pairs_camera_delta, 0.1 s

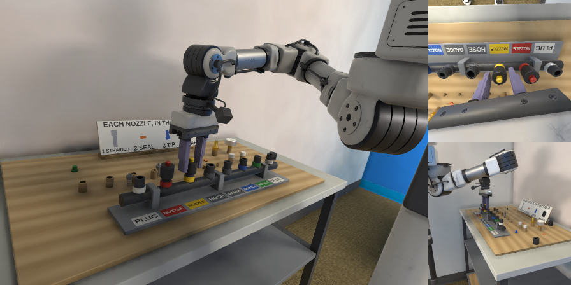R -53 49 569, -14 95 27, -60 14 -79, 38. Base. Camera 312, 14 -95 -28

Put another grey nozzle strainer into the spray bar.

position x=+1 y=-4 z=-1 rotation rx=+0.1 ry=+0.0 rz=+0.0 | base forward=+0 left=+0 turn_left=+0.0
